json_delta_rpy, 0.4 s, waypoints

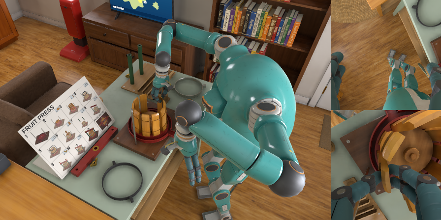R 369 -165 173, 6 3 -100, 85 53 7, 6, tips 0 -13 145, 12 9 146, -12 11 146. L 359 358 367, 1 -1 -100, 34 -94 1, 126, tips 0 75 145, 12 -74 147, -12 -74 147. Base. Camera 490 851 1129, -10 -69 -71, -99 14 0

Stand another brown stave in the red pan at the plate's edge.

{"right": {"position": {"x": 0.0, "y": 0.1, "z": -2.9}, "rotation": {"roll": 0.0, "pitch": -0.1, "yaw": 0.0}, "grip": 0.00, "thumb": {"thumb_x": 0.0, "thumb_y": 7.0, "thumb_z": -3.0}, "index": {"index_x": 0.0, "index_y": -6.0, "index_z": -2.0}, "middle": {"middle_x": 0.0, "middle_y": -6.0, "middle_z": -2.0}}}
